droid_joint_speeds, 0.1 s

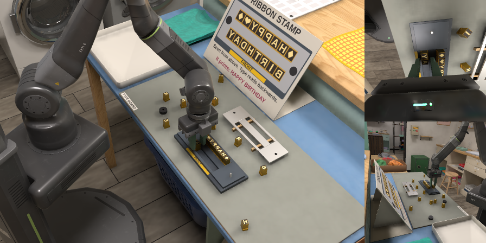R joints 52 43 99 0 38 62, 282 -386 55, 0 0 -100, 91 -40 0, 26. Torso joints 445. Base. Camera -471 -849 1072, 57 39 -72, 56 -83 -1

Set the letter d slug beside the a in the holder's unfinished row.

[-0.01, -0.12, -0.01, 0.00, 0.13, 0.01, 0.76, 0.000, 0.000, 0.000, 0.00]
